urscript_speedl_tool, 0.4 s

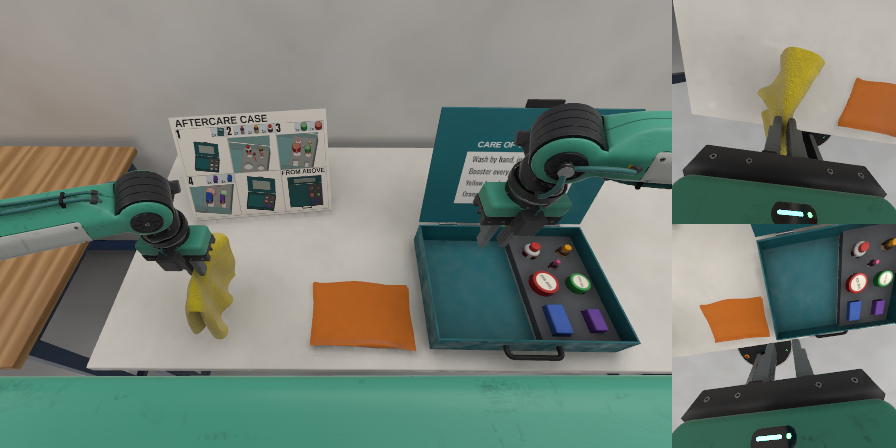R 270 456 293, 1 100 1, 100 -1 1, 24. L -275 563 291, 1 100 0, 100 -1 -1, 8. Base. Head 0 54. Camera 788, 0 81 58, 100 0 0

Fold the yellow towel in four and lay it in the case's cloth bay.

speedl(in_tool([0.001, 0.001, 0.001, 0.00, 0.00, 0.00]), a=5) # right
rq_move(199) # right
speedl(in_tool([0.129, 0.167, -0.074, 0.00, 0.00, 0.02]), a=5) # left
rq_move(243) # left
set_base([0.000, 0.000, 0.000])
set_head([0.00, 0.00])
